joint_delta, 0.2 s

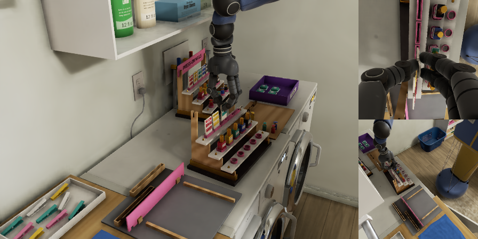R joints 112 25 -121 80 -74 25 -33, 893 -192 209, -5 0 -100, -100 7 5, 0, tips 0 -10 177, 15 10 178, -15 13 178. Torso joints 737. Camera 431 815 720, 48 -75 -46, -85 -53 -4

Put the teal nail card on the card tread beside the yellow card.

R497505505504503493519501t500502499i500498499m500499500
